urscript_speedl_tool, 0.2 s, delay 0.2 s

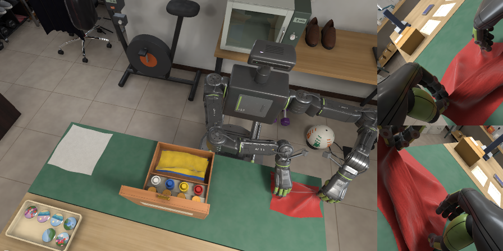R 454 1069 339, 0 100 -2, 12 -2 -99, 39, tips 15 20 124, 21 74 125, 4 74 125, -12 75 121, -28 77 109. L 615 1030 288, -2 100 -2, 56 3 83, 0, tips 18 -38 122, 22 -50 125, 7 -46 125, -13 -47 121, -28 -49 109. Base. Camera 1864, 1 84 54, 100 -1 0

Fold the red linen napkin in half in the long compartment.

speedl(in_tool([0.000, 0.000, 0.019, 0.00, 0.00, 0.00]), a=5) # right
rq_move(148) # right
set_thumb([0.000, 0.000, 0.000]) # right
set_index([0.000, 0.000, 0.000]) # right
set_middle([0.000, 0.000, 0.000]) # right
set_ring([0.000, 0.000, 0.000]) # right
set_little([0.000, 0.000, 0.000]) # right
speedl(in_tool([0.000, 0.000, 0.000, 0.00, 0.00, 0.00]), a=5) # left
rq_move(255) # left
set_thumb([0.000, 0.000, 0.000]) # left
set_index([0.000, 0.000, 0.000]) # left
set_middle([0.000, 0.000, 0.000]) # left
set_ring([0.000, 0.000, 0.000]) # left
set_little([0.000, 0.000, 0.000]) # left
set_base([0.000, 0.000, 0.00])
